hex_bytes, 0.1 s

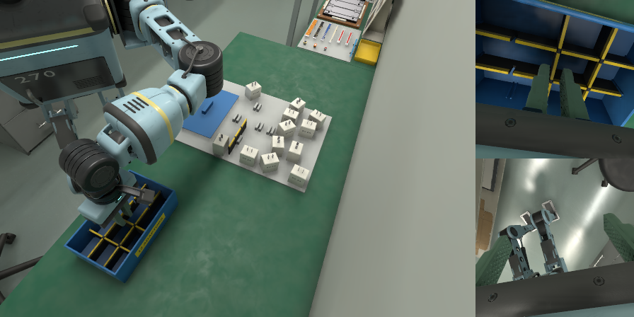R -676 425 374, 0 100 0, -98 0 -18, 110. L -230 611 269, -1 100 0, -42 0 -91, 14. Base. Camera 682, 4 81 59, 100 -5 0

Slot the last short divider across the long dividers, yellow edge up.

80080080080080080000081E79271A7FE7FD871C09800800800
